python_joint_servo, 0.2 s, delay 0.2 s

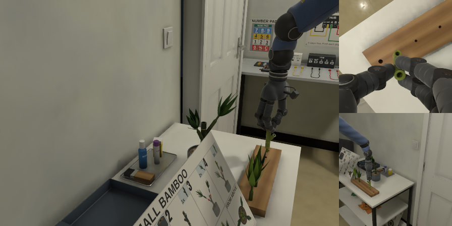R joints 21 123 -65 106 -43 19 66, 279 -898 160, 0 0 -100, 91 41 0, 0, tips 0 -11 176, 15 8 177, -15 15 178. Torso joints 686. Base. Camera 733 18 613, -8 -92 -39, -100 9 -1
arm.servo_j([0.360, 2.149, -1.140, 1.857, -0.753, 0.333, 1.156])
arm.gripper.move(0.000)
arm.move_thumb(0.000, -0.011, 0.176)
arm.move_index(0.015, 0.008, 0.177)
arm.move_middle(-0.015, 0.015, 0.178)
torso.move(0.686)
base.move(0.000, 0.000, 0.000)

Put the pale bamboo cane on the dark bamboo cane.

arm.servo_j([0.338, 2.160, -1.102, 1.837, -0.777, 0.359, 1.116])
arm.move_thumb(0.000, -0.005, 0.173)
arm.move_index(0.015, 0.005, 0.176)
arm.move_middle(-0.015, 0.007, 0.175)
